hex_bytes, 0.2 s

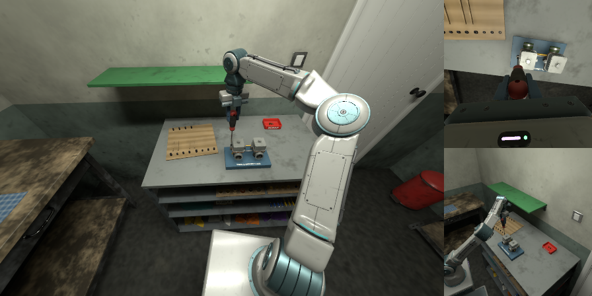R 48 381 556, 0 100 -1, 96 0 28, 31. Camera 672, 0 72 69, 100 0 0

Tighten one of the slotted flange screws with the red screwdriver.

7FB808800816808D77CB2
